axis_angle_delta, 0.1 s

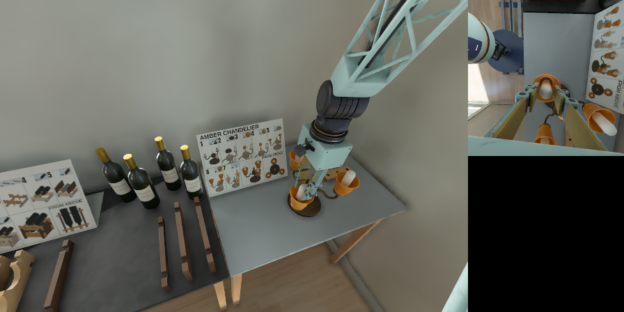R 524 114 227, 0 0 -100, 88 48 0, 41. Base. Camera 59 233 780, 69 20 -69, 28 -96 0

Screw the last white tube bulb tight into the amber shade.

position: 0.0 0.0 0.0; rotation: 0.01 0.01 1.00 0.1; gripper: 2.8
base: 0.0 0.0 0.0
